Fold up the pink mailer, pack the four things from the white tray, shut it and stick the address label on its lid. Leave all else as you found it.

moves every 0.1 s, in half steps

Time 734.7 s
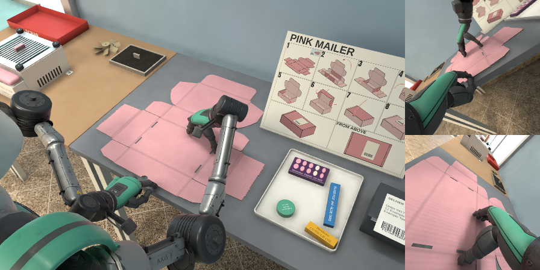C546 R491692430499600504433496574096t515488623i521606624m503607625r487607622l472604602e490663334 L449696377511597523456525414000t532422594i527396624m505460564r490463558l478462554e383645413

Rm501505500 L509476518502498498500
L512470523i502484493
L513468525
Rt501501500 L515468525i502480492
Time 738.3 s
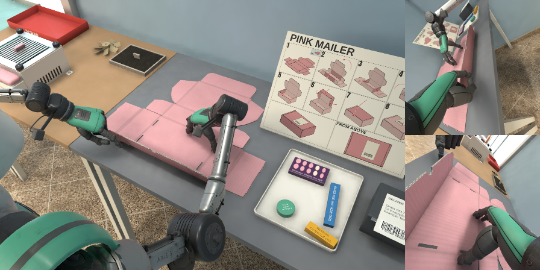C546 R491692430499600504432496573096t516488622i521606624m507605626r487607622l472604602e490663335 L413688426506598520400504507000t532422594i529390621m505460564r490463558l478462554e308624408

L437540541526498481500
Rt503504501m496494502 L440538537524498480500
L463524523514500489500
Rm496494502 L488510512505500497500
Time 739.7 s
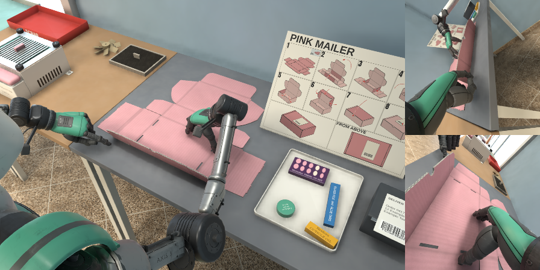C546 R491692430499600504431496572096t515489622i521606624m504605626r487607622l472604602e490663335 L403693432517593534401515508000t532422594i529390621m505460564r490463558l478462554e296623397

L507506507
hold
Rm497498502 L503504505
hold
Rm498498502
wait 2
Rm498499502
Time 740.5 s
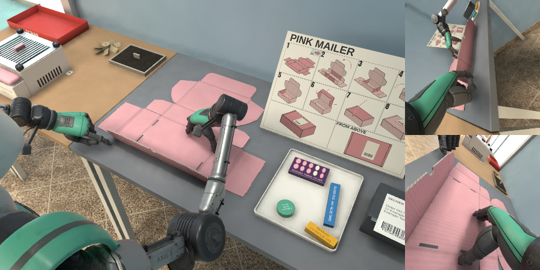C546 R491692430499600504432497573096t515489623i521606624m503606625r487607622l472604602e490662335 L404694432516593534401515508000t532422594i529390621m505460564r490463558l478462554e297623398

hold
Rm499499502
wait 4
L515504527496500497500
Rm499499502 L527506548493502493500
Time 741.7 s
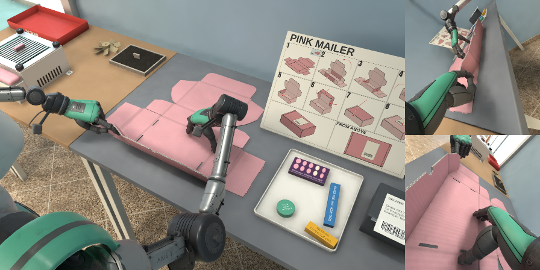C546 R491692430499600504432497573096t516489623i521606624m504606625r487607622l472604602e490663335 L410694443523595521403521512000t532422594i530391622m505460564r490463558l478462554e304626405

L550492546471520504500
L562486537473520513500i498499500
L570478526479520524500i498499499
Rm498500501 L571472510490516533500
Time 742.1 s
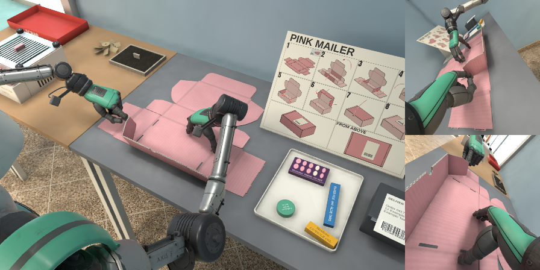C546 R491692430499600504432496573096t516489623i521606624m504606625r487607622l472604602e490663335 L423690449512599499404512524000t532422594i528391622m505460564r490463558l478462554e322628417

L571470493501512535500
L562472475508506532500i500498499e571462524
L554476464510502524500e558462517
L539484455506500513500
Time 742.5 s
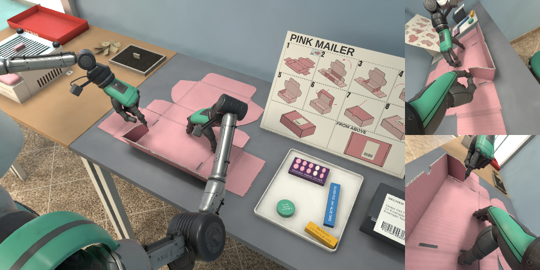C546 R491692430499600504432497573096t516489623i521606624m504606625r487607622l472604602e490662335 L434684443492600504404491528000t532422594i528391621m505460564r490463558l478462554e338621423

L528496448
L518502450500500502500i501499500
L509508455
L501512464
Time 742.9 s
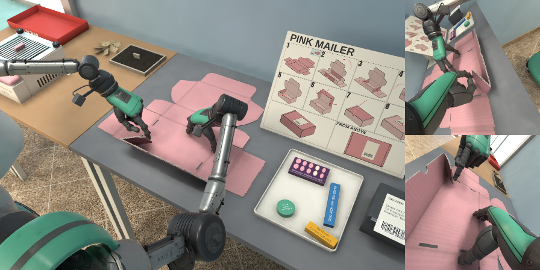C546 R491692430499600504432497573096t516489623i521606624m504606625r487607622l472604602e490662335 L437684433490599504405489528000t532422594i528390621m505460564r490463558l478462554e339620423

L497512471i502499500
L499510484
L502506498
L505500525i501500500
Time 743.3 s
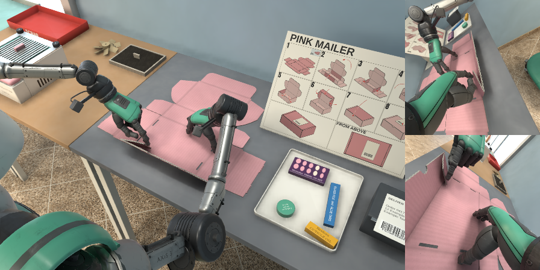C546 R491692430499600504432497573096t516489623i521606624m504606625r487607622l472604602e490662335 L436685430490599504405489528000t532422594i529389621m505460564r490463558l478462554e338620423

L506494552
L499496567e512498502
Rm499500502 L491504568i500501500e508500502
L478510563499500494500i499501500e490510498
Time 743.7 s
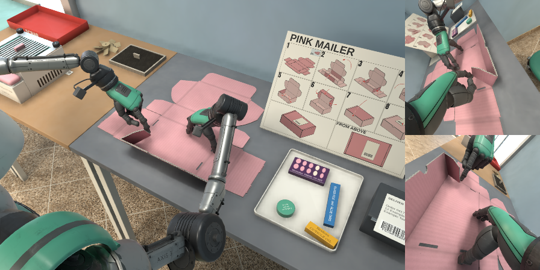C546 R491692430499600504432497573096t516489623i521606624m504606625r487607622l472604602e490662335 L436684441490599504405490528000t532422594i530390621m505460564r490463558l478462554e340620423

L466518559496500489500e473518493
L456514571497488495500e475510493
L453508585499476506500e490498498
L473500597502476519500
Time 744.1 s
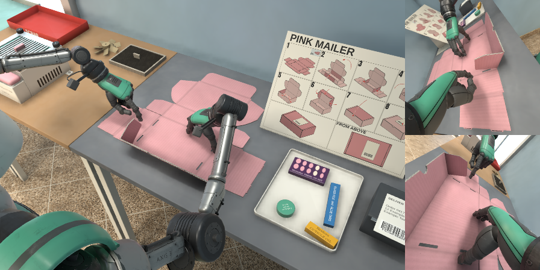C546 R491692430499600504432497573096t516489623i521606624m504606625r487607622l472604602e490662335 L427686455493600502402493520000t532422594i529390621m505460564r490463558l478462554e336622422

L496496605503482527500
L513492602504488533500
L519494593504490533500
L518502575503494527500
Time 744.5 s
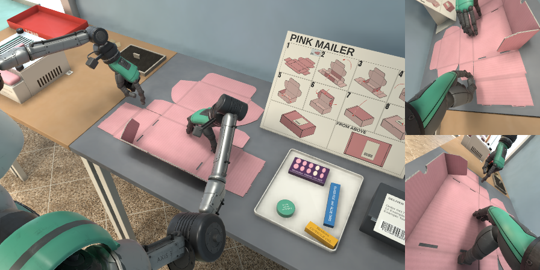C546 R491692430499600504432497573096t516489623i521606624m504606625r487607622l472604602e490662335 L427684477470595502405470509000t532422594i529390621m505460564r490463558l478462554e356621424

L514512556504496521500
Rm498500501 L510522533504498513500
L508528514
L503530505
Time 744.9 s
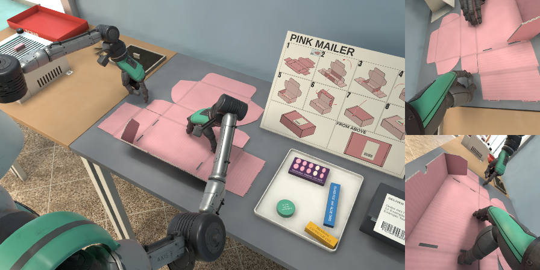C546 R491692430499600504432497573096t516489623i521606624m504606625r487607622l472604602e490662335 L428687482463593503407463507000t532422594i529390621m505460564r490463558l478462554e372623422

L503526505
L503520505
hold
hold
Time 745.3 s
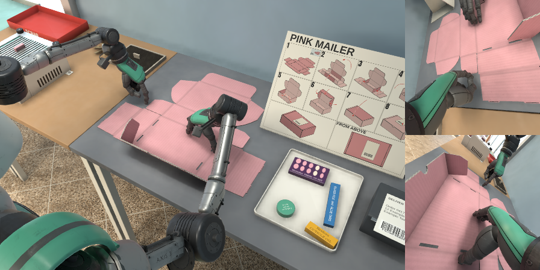C546 R491692430499600504432497573096t515489623i521606624m503607625r487607622l472604602e490662335 L428689482465593503407464507000t532422594i529392622m505460564r490463558l478462554e372625422

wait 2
Li499498500
hold
L501514504499500506500i499497499
Li499496499
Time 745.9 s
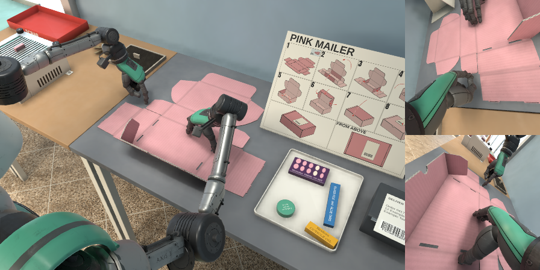C546 R491692430499600504432497573096t515489623i521606624m503607625r487607622l472604602e490662335 L428689482465594503407465507000t532422594i529392622m505460564r490463558l478462554e372625422

Rm500499502
hold
Li499496498
L506514499
L513510494i499495498
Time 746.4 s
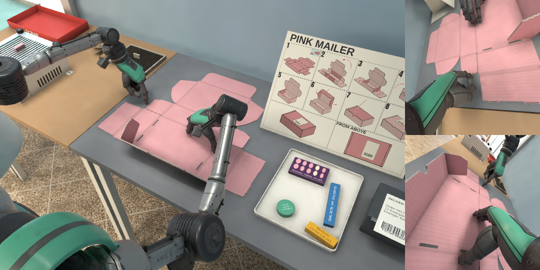C546 R491692430499600504432497573096t515489623i521606624m504607625r487607622l472604602e490662335 L428689482465593503407464507000t532422594i528392622m505460564r490463558l478462554e372625422

L518510491i500494498
L520510492i501495498
L513518494498500491500
L505526497497502475500e443508511
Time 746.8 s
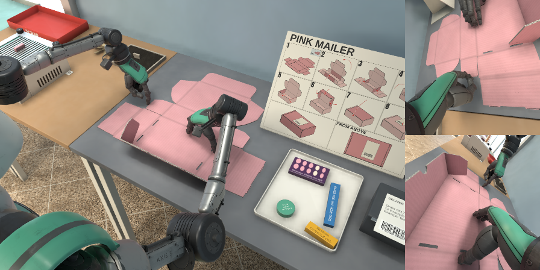C546 R491692430499600504432497573096t516489623i521606624m504606625r487607622l472604602e490662335 L430689480466594503406466507000t532422594i525396623m505460564r490463558l478462554e371625422

L496530499497502465500i504491497
L496532499497500465500
L498532500497500465500i505489496
L500534498497502465500i505489496
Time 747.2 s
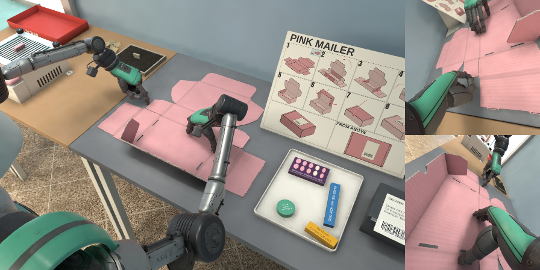C546 R491692430499600504432496573096t515489623i521606624m504606625r487607622l472604602e490663335 L429693480493600501400493507000t532422594i526397624m505460564r490463558l478462554e355629424

L500532498497502465500i505485494
Rm499500501 L504530499496502467500i505487495
L507522497497502471500i506487494
L511514496496502477500i506486494
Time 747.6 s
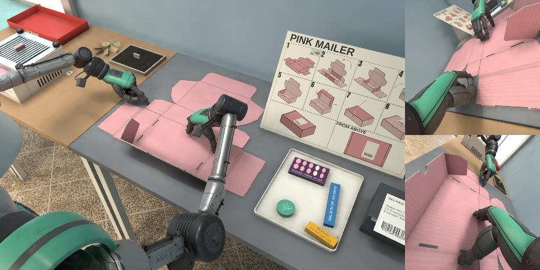C546 R491692430499600504432497573096t516489623i521606624m504606625r487607622l472604602e490663335 L429697481518598499402518507000t532422594i528394623m505460564r490463558l478462554e347637422

L513502494498502481500i506485493
L515492495499502484500
L520484492498504487500i506484493
L525480488497504493500i506484492
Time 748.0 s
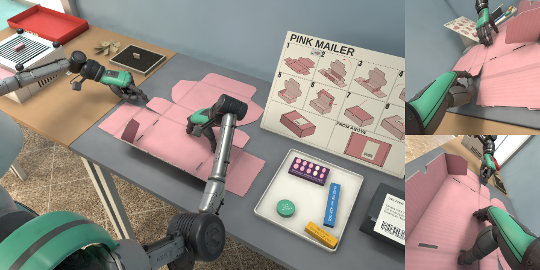C546 R491692430499600504432497573096t516489623i521606624m504606625r487607622l472604602e490663335 L429696481529596499404529506000t532422594i528394622m505460564r490463558l478462554e344639421

L529476485498504498500i506483492
L532476482e499484504
Rm499501502 L525486488i504488493
L515494495i501494496
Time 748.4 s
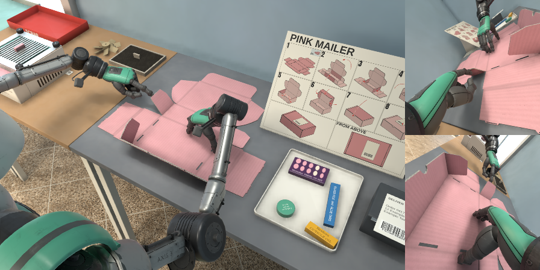C546 R491692430499600503432497573096t516490623i521606624m504607625r487607622l472604602e490662335 L434690477531595498405531508000t532422594i534378615m505460564r490463558l478462554e344637422

L520494492499500504500i500497498
L531484486500500510500i499500501
L540478481501500516500i498502502
L545480478500500518500i498503502
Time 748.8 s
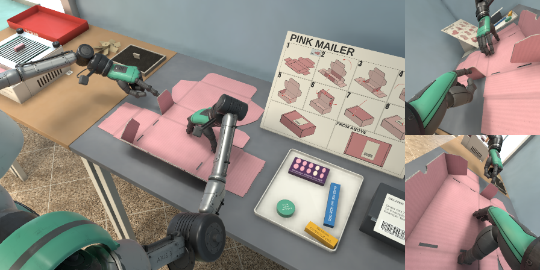C546 R491692430499600504432497573096t516489623i521606624m504607625r487607622l472604602e490662335 L439687474524597498403524508000t532422594i533377615m505460564r490463558l478462554e346634423

L550484475500500522500i497504502
L550490475501500527500i497504503e547462507
L550496475501500527500i497506503e554464506
L545504480501500525500i498509504e555474502
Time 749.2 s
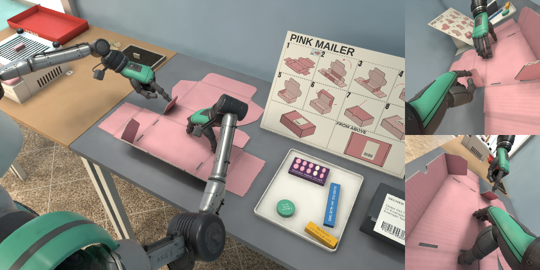C546 R491692430499600504432496573096t516489623i521606624m504606625r487607622l472604602e490662335 L448684468507600500401507508000t532422594i529383619m505460564r490463558l478462554e355627424

L538520483501500516500i499508503e545492499
L533530486i500506502e533504498
Rm498500501 L525536488
L518534493
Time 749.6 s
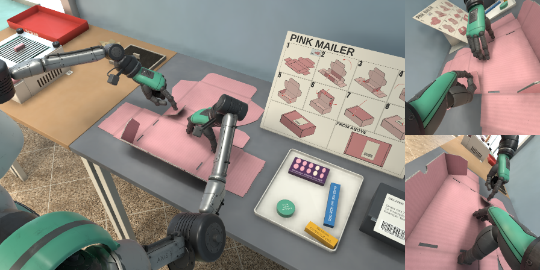C546 R491692430499600504432496573096t516489623i521606624m504606626r487607622l472604602e490662335 L454687464500600500400500508000t532422594i528391622m505460564r490463558l478462554e362627424

L513526498
L508520500
L504514503i501499499
L503506505
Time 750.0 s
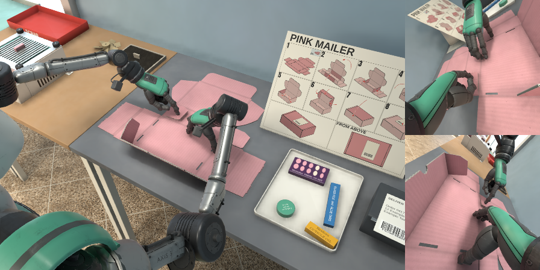C546 R491692430499600504432497573096t516489623i521606624m504606625r487607622l472604602e490662335 L456692463500600500400500508000t532422594i528392622m505460564r490463558l478462554e363628423

L499464506i501499499
L494416509i500499500
L475394515500502502500i500499500e474448507
L453404519499506504500e465450503
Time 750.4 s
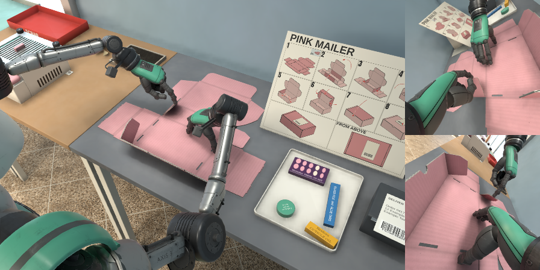C546 R491692430499600504432497573096t516489623i521606624m504606625r487607622l472604602e490662335 L453677464500600501400500508000t532422594i529391621m505460564r490463558l478462554e360622424

L425436528499508506500e453468503
L402472534500510508500e443486501
L388500539500512512500e447494500
L390508542501514516500
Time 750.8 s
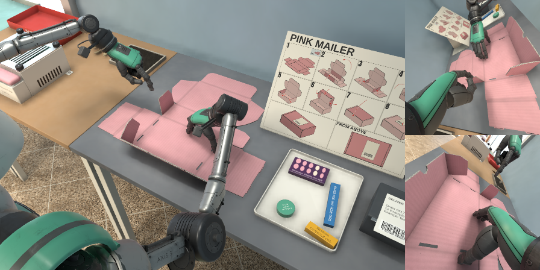C546 R491692430499600504432497573096t516489623i521606624m504606625r487607622l472604602e490662335 L434668470495600502401495515000t532422594i529390621m505460564r490463558l478462554e348617424

L393524546503514525500
Rm499501501 L401538550506514534500
L407550549507512536500
L416556547507512536500e518502501
